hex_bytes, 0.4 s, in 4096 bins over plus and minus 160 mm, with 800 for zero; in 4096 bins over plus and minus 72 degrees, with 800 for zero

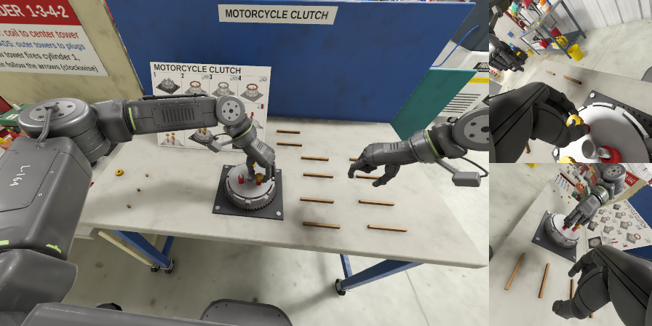R 287 356 265, 0 100 0, -90 0 44, 27, tips 13 12 105, 12 66 105, 5 37 62, -8 34 55, -18 33 50. L 41 410 315, 0 100 0, -89 0 45, 14, tips 20 -26 104, 20 -54 105, 5 -53 105, -8 -35 48, -18 -34 44. Base. Camera 508, 0 75 66, 100 0 0

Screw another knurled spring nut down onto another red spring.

800800800800800800AAE8008008008008008008008008008008008008008008008027FA808800800800CEE8A69188778137608337F978982A801802812800800800800800800
